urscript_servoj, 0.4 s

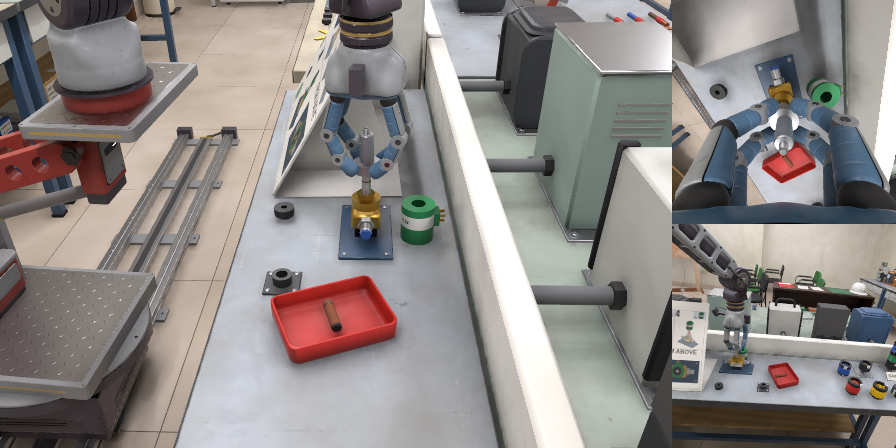R joints 33 37 92 0 51 -24, 807 -328 110, 1 0 -100, 99 -15 1, 11, tips 19 -13 147, 18 15 146, -18 15 146, -18 -14 146. Torso joints 370. Base. Camera 866 -1019 463, -12 83 -54, 99 13 -2
servoj([0.5721, 0.6427, 1.6055, 0.0016, 0.8827, -0.4188])
rq_move(232)
set_thumb([0.019, -0.013, 0.147])
set_index([0.018, 0.015, 0.146])
set_middle([-0.018, 0.015, 0.146])
set_ring([-0.018, -0.014, 0.146])
set_torso([0.370])
set_base([0.000, 0.000, 0.0000])

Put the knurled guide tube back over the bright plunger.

servoj([0.5739, 0.6478, 1.6144, 0.0019, 0.8688, -0.4211])
rq_move(237)
set_thumb([0.019, -0.011, 0.146])
set_index([0.018, 0.013, 0.146])
set_middle([-0.018, 0.014, 0.146])
set_ring([-0.018, -0.013, 0.146])
set_base([0.000, 0.000, 0.0002])
